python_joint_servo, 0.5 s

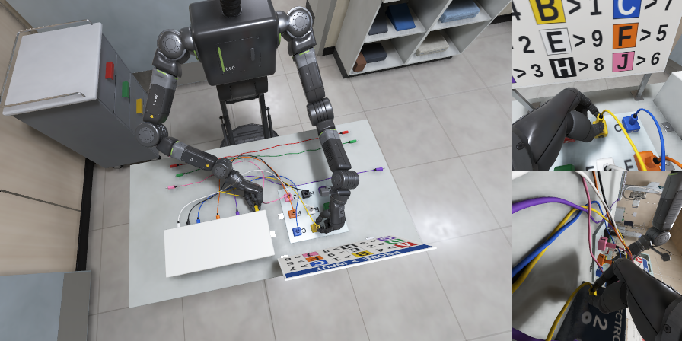R joints 52 34 -82 91 10 -21 -15, 561 -46 45, 84 0 -54, 0 100 0, 3, tips 14 33 125, 16 55 126, 7 45 63, -10 43 56, -22 42 51. L joints 48 11 -12 51 38 -54 17, 690 178 71, 9 -54 -84, -99 -17 1, 0, tips 14 -37 124, 16 -60 125, 6 -45 62, -11 -43 56, -22 -42 51. Torso joints 351. Base. Camera 770 -48 1003, -36 3 -93, 19 98 -5
right.servo_j([0.914, 0.597, -1.425, 1.596, 0.173, -0.359, -0.263])
right.gripper.move(0.003)
right.move_thumb(0.014, 0.033, 0.125)
right.move_index(0.016, 0.055, 0.126)
right.move_middle(0.007, 0.045, 0.063)
right.move_ring(-0.010, 0.043, 0.056)
right.move_little(-0.022, 0.042, 0.051)
left.servo_j([0.840, 0.194, -0.207, 0.889, 0.667, -0.942, 0.303])
left.gripper.move(0.000)
left.move_thumb(0.014, -0.037, 0.124)
left.move_index(0.016, -0.060, 0.125)
left.move_middle(0.006, -0.045, 0.062)
left.move_ring(-0.011, -0.043, 0.056)
left.move_little(-0.022, -0.042, 0.051)
torso.move(0.351)
base.move(0.000, 0.000, 0.000)

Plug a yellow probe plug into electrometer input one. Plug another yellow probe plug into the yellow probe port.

right.servo_j([0.915, 0.595, -1.425, 1.591, 0.174, -0.356, -0.263])
right.gripper.move(0.000)
right.move_thumb(0.017, 0.056, 0.117)
right.move_index(0.020, 0.033, 0.117)
right.move_middle(0.006, 0.045, 0.063)
right.move_ring(-0.011, 0.042, 0.057)
right.move_little(-0.022, 0.042, 0.050)
left.servo_j([0.847, 0.188, -0.205, 0.848, 0.677, -0.915, 0.278])
left.move_thumb(0.016, -0.045, 0.121)
left.move_index(0.017, -0.052, 0.123)
left.move_little(-0.022, -0.042, 0.050)
